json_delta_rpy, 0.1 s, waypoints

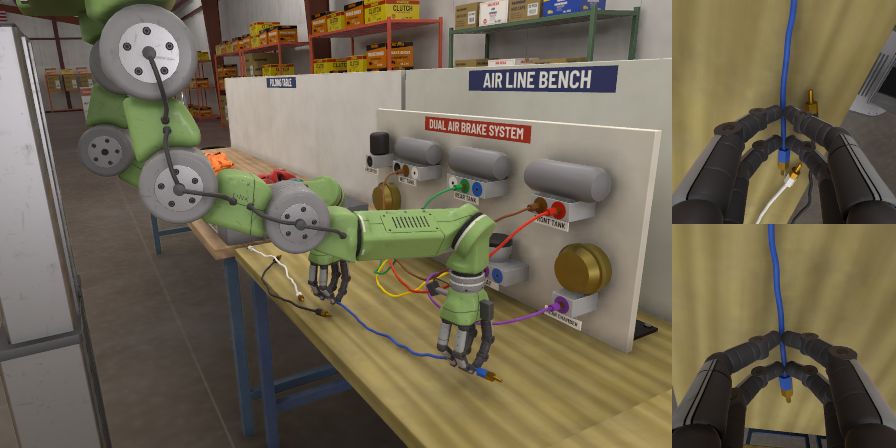R 551 -279 841, 1 -1 -100, 98 20 0, 0, tips 19 -10 145, 18 5 144, -18 8 144, -18 -7 144. L 468 121 840, 0 1 -100, -97 -25 0, 0, tips 18 6 149, 18 -9 149, -18 -9 149, -18 9 149. Base. Camera -11 -926 1360, 42 86 -28, 89 -44 -4

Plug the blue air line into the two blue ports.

{"right": {"position": {"x": -2.3, "y": 4.9, "z": 20.7}, "rotation": {"roll": 0.1, "pitch": -0.1, "yaw": 0.0}, "thumb": {"thumb_x": 0.0, "thumb_y": 12.7, "thumb_z": -6.3}, "index": {"index_x": 0.0, "index_y": -16.3, "index_z": -8.9}, "middle": {"middle_x": 0.0, "middle_y": -19.0, "middle_z": -10.0}, "ring": {"ring_x": 0.0, "ring_y": 18.9, "ring_z": -10.0}}, "left": {"position": {"x": -0.2, "y": -4.5, "z": 21.2}, "rotation": {"roll": 0.0, "pitch": 0.1, "yaw": 0.0}, "thumb": {"thumb_x": 0.0, "thumb_y": -13.9, "thumb_z": -8.1}, "index": {"index_x": 0.0, "index_y": 20.5, "index_z": -10.6}, "middle": {"middle_x": 0.0, "middle_y": 22.6, "middle_z": -10.9}, "ring": {"ring_x": 0.0, "ring_y": -21.6, "ring_z": -10.4}}, "base": {"forward": 0.4, "left": -0.5, "turn_left": 0.0}}
